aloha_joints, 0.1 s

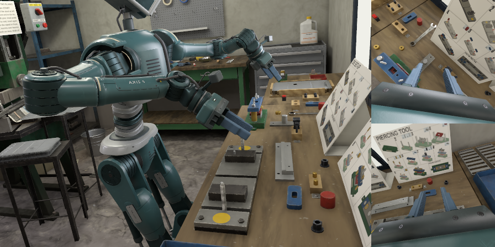R joints 110 87 -120 134 35 -51 -112, 469 -333 223, 81 1 -59, 1 -100 -1, 38. L joints 76 54 -69 116 50 -101 -95, 510 287 234, 49 31 -82, 53 -85 0, 52. Torso joints 462. Base. Camera 579 -1086 502, -32 90 -31, 95 29 -12
[1.320, 0.936, -1.210, 2.016, 0.876, -1.761, -1.663, 0.47, 1.928, 1.522, -2.099, 2.339, 0.609, -0.887, -1.954, 0.35, 0.462, 0.000, 0.000, 0.000]

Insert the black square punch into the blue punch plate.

[1.223, 0.943, -1.296, 2.054, 0.650, -1.520, -1.744, 0.47, 1.928, 1.522, -2.099, 2.339, 0.610, -0.887, -1.954, 0.35, 0.462, 0.000, 0.000, 0.000]
